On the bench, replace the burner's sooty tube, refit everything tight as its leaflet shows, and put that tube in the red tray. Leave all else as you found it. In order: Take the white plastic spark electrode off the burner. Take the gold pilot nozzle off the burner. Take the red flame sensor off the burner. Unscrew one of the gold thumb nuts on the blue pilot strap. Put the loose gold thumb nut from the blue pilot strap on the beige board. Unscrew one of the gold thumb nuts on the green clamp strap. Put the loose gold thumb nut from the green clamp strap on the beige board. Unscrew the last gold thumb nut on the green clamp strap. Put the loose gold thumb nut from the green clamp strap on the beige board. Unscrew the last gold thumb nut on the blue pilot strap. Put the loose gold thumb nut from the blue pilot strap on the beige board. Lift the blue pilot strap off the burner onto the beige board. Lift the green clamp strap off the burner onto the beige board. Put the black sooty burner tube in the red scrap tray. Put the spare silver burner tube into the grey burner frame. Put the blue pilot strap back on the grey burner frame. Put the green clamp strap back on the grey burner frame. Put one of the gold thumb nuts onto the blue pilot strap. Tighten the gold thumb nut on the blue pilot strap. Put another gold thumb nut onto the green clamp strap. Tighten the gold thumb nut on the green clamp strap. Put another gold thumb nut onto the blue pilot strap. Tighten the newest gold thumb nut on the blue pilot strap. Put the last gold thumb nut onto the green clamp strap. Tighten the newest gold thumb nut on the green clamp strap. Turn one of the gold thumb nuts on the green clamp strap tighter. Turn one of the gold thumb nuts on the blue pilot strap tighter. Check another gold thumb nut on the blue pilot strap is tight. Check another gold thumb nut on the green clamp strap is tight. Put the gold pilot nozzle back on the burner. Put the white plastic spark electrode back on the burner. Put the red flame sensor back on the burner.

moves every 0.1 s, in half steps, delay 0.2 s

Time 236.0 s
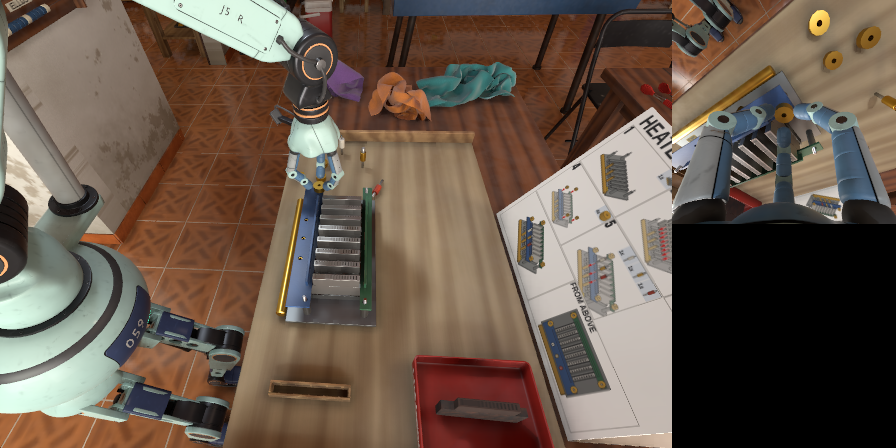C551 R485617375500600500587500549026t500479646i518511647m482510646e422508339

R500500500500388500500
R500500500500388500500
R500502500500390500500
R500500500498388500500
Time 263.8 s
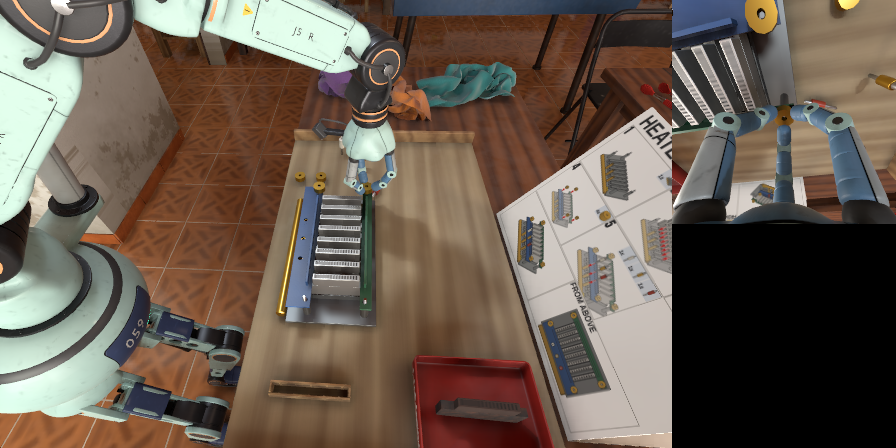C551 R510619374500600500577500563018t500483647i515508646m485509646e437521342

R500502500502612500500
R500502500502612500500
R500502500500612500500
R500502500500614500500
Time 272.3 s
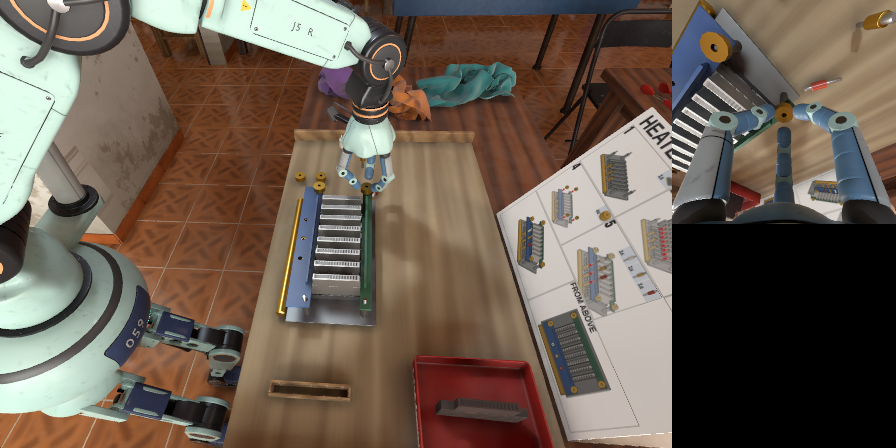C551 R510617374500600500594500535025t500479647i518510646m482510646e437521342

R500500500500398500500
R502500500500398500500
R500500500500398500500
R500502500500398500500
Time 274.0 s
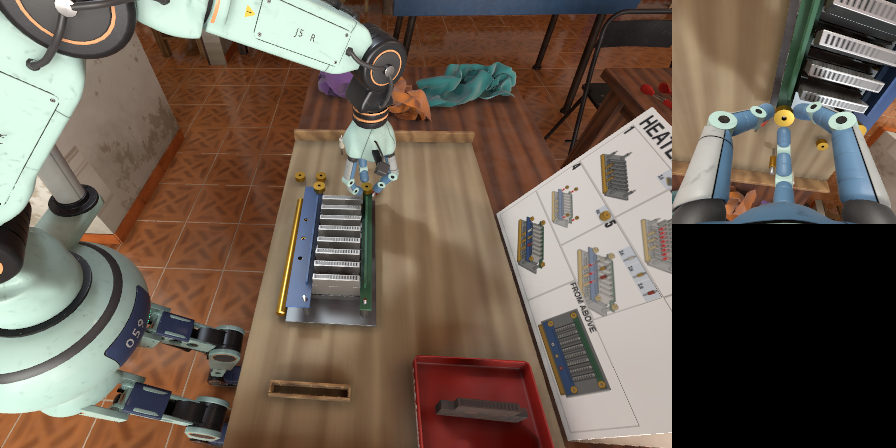C551 R510619374500600500406500535026t500479647i518511646m481510647e437522342

R500500500500506500500t500505500i496497500m505497500
R500502500500510500500t500502499i498499499m503499499
R500502500500522500500t500505497i494496496m507496496
R500502500500540500500t500508496i489494495m511493494
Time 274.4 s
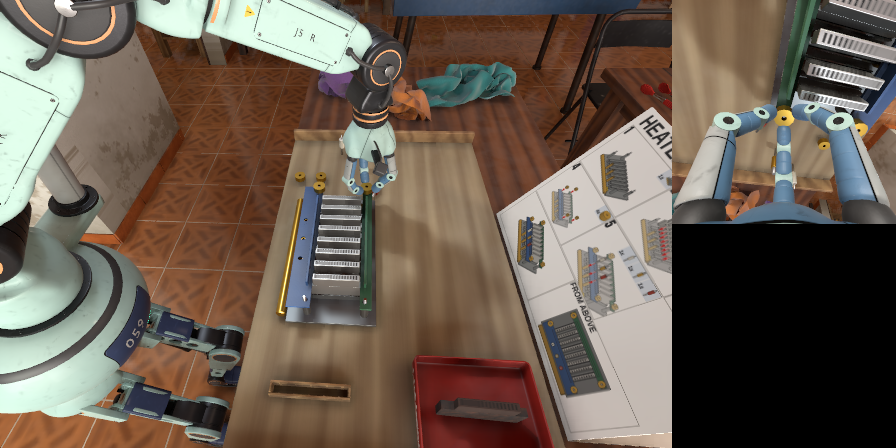C551 R510619374500600500408500538021t500482647i516510647m484509648e437522342

R500502500500568500500t500509496i488494494m511492493
R500500500500594500500t500506498i492497497m507494496
R500502500500606500500t500506497i492497496m507494496
R500502500500610500500t500507497i491496496m508493496
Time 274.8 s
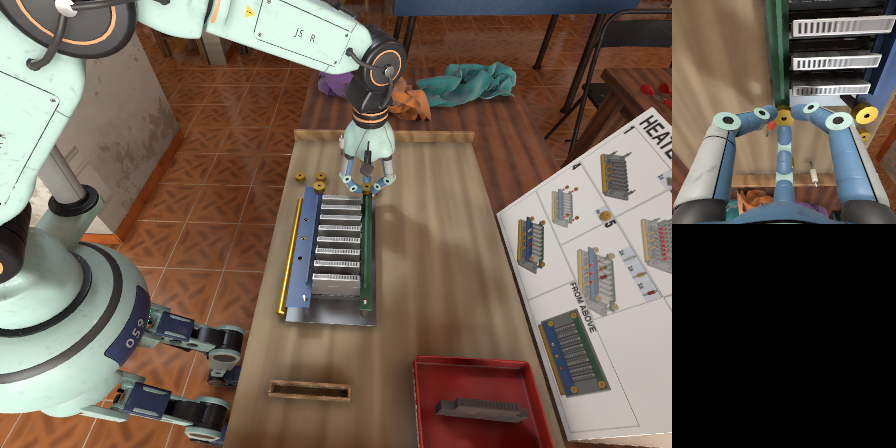C551 R510619374500600500425500566019t500483646i516508646m486509647e437522342

R500500500500610500500t500508496i490495495m510493495
R500500500502610500500t500509496i489495495m510492494
R500502500502608500500
R500502500500610500500
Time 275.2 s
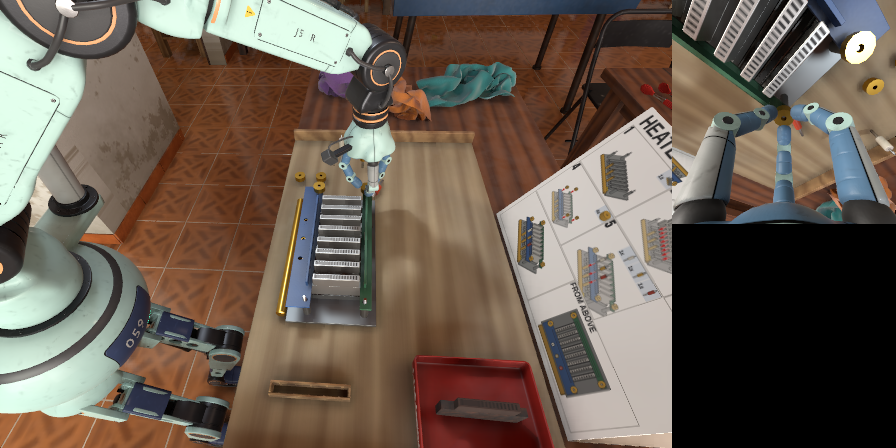C551 R510619374500600500507500600018t500483646i515509646m485509647e437522342

R500500500500610500500
R500500500500610500500
R500502500500610500500
R500502500500610500500
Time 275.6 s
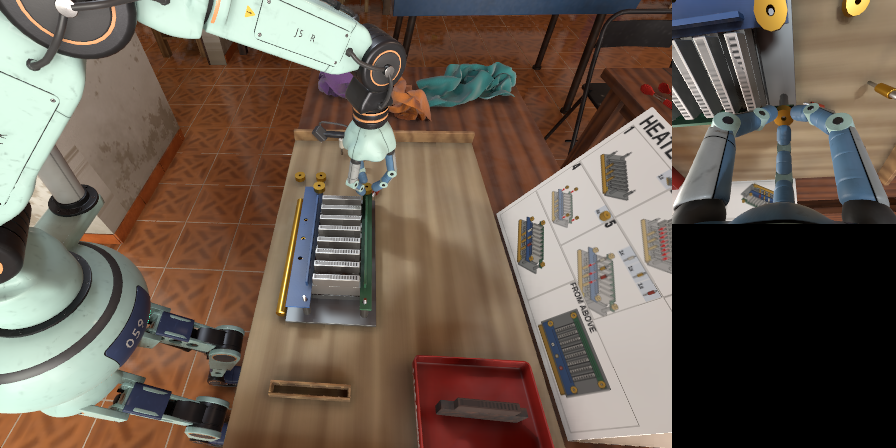C551 R510619374500600500572500570018t500483646i515509646m485508647e437522342

R498500500502610500500
R500502500502602500500
R500502500500564500500
hold
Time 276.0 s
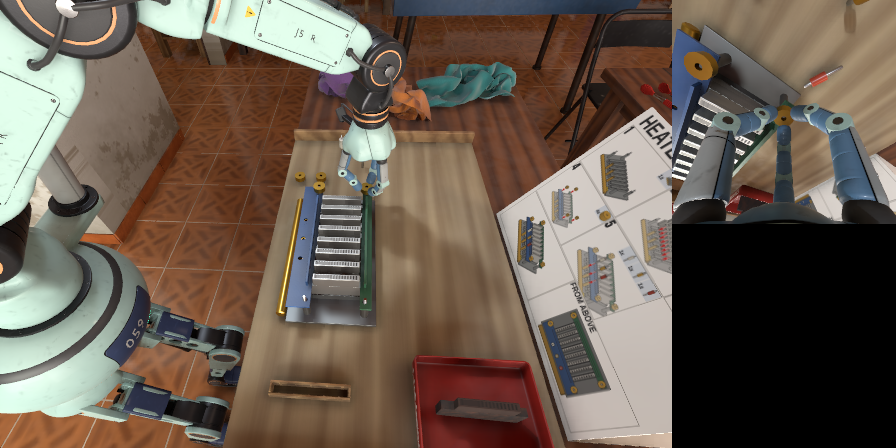C551 R510619374500600500600500494018t500483646i515509646m485509647e437522342

R500500500500504500500
hold
Rt500507497i492495496m508493495
Rt500504498i495497498m505495497
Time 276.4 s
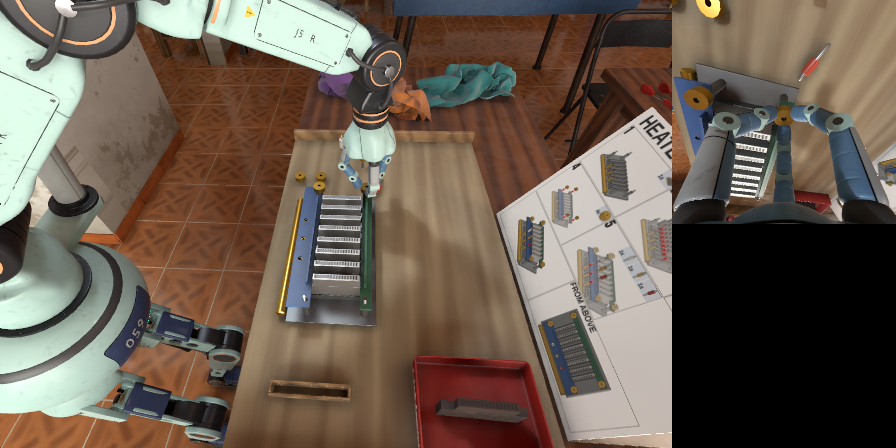C551 R510619374500600500594500466018t500483646i515509646m485509646e437522342

R500494500t500501499i498499499m502498499
R500490500500492500500t500499500i501501500m499501500
R498488500500454500500t500497500i503502500m497502500
R500492500500412500500
R500496500500394500500t500497500m497502500
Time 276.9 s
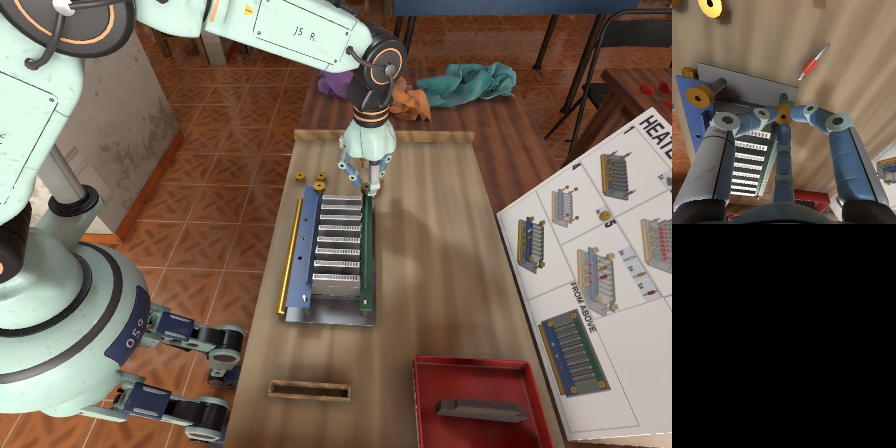C551 R510618374500600500595500468017t500483646i514509646m486508646e437521342

R500500500500392500500
R500500500498390500500i501500500
R500500500498392500500
R500500502500390500500
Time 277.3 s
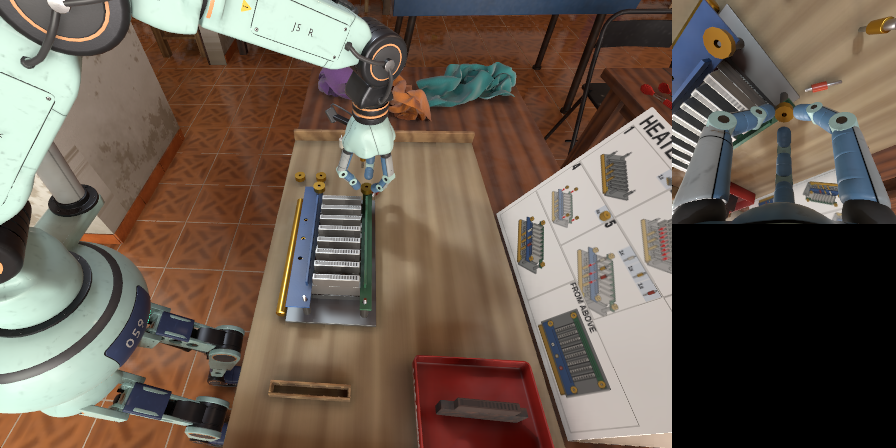C551 R510617374500600500592500540026t500479646i518511646m482511646e437521341

R500500500500390500500
R500500500500390500500
R500500500500390500500
R502504500500390500500
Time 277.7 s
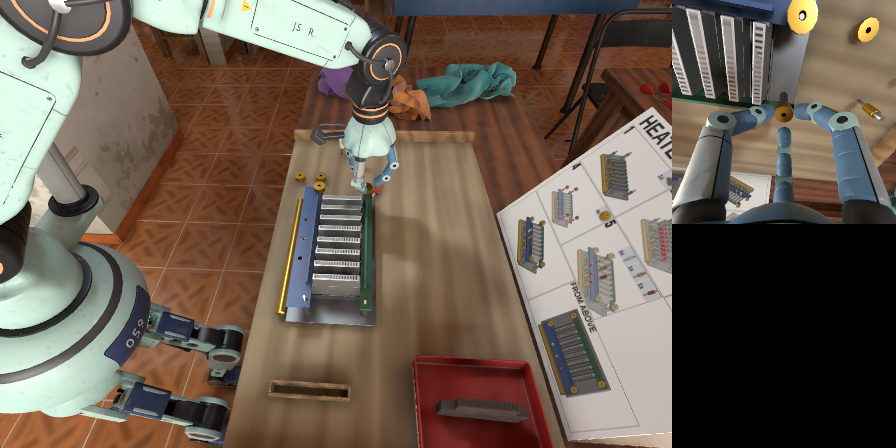C551 R510617374500600500532500595026t500479646i518511646m482511646e437521342

R500508500500398500500
R500510500500438500500
R500508500500478498500
R500506500
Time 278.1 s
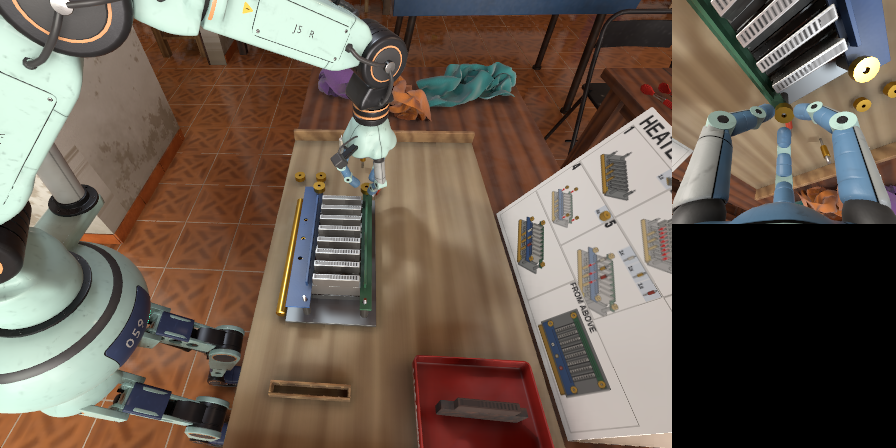C551 R510618374500600500454500589026t500479646i518511646m482511646e437521342

R500502500500500500500
R500500500
hold
Rt500504500i496498500m504498500
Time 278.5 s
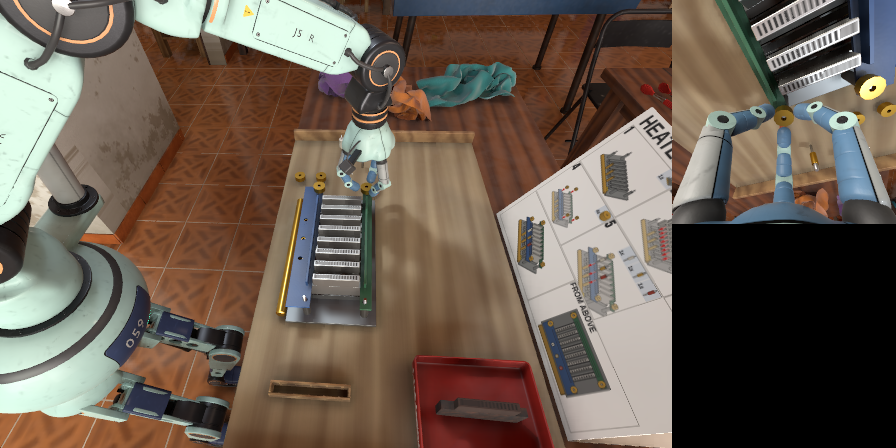C551 R510619374500600500445500583026t500479646i518511646m482511646e437522342

R500500500500504500500
R500500500500506500500i496498500m504498500
R500502500500506500500t500499500i501500500m504497500
R500502500500510500500t500502499i496498498m503498498
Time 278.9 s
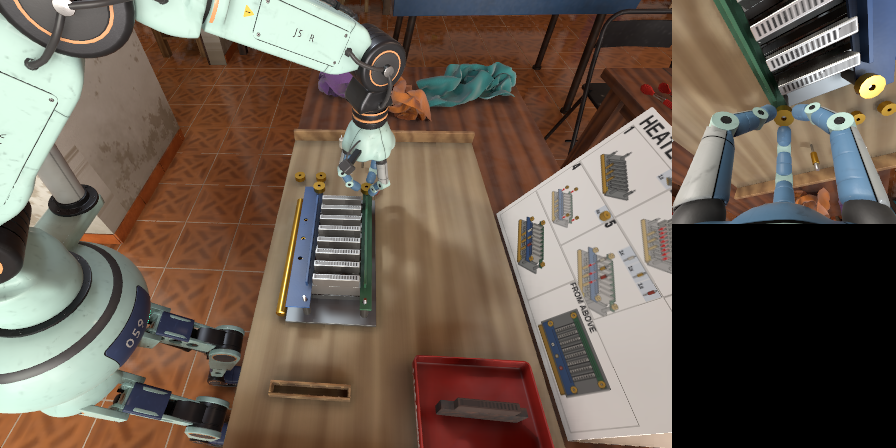C551 R510619374500600500446500584021t500482646i516510647m484510647e437522342

R500502500500522500500t500506498i492495496m507495496
R500502500500540500500t500509496i488494494m510494494
R500500500500568500500t500505498i492496497m506495497
R500500500500594500500t500505497i492496496m507495496
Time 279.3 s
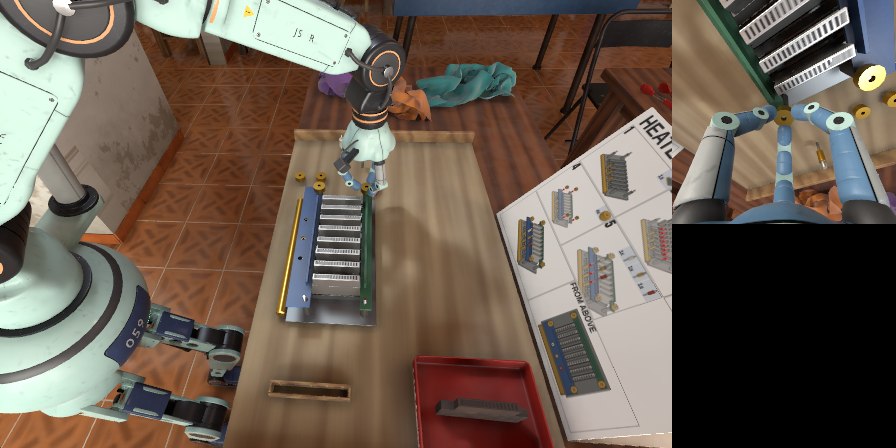C551 R510619374500600500458500591019t500482646i516509646m486509646e437522342

R500502500500608500500t500505498i492496497m506495497
R500502500500612500500t500506498i491496496m507494496
R500500500502610500500t500507497i490495495m508493495
R500502500502602500500m509493495
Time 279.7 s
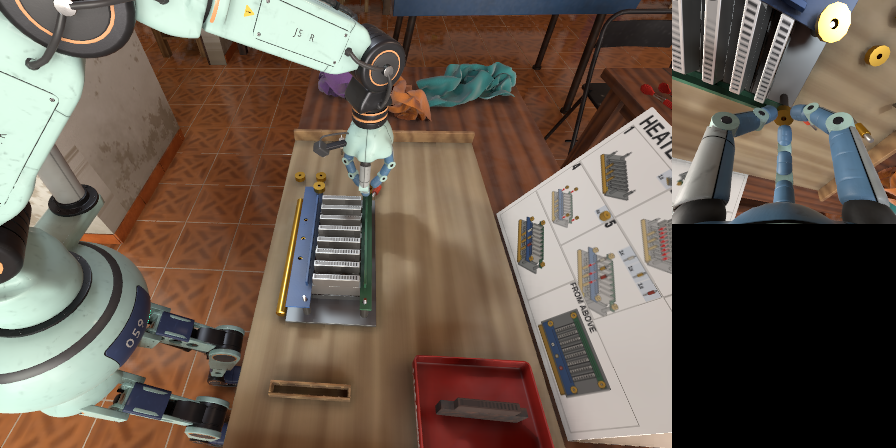C551 R510619374500600500528500596018t500483646i515508646m486509646e437522342

R500502500500562500500
R500500500500522500500t500504499i494498498m505495498
hold
hold
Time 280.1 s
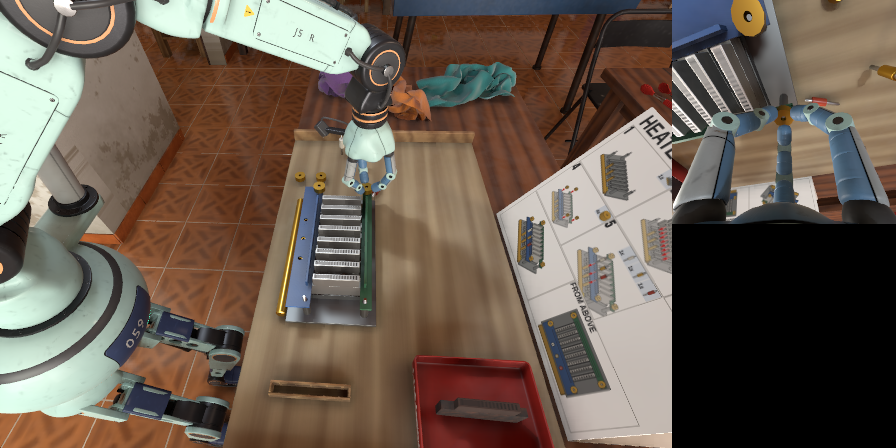C551 R510619374500600500577500564018t500483646i515508646m486509646e437522342

R500502500500498500500t500503499i495498498m504496498
R500498500t500501499i498499499m501499499
R500486500t500499500i501500500m499501500
R496470501500498500500t500497500i503501500m497502500
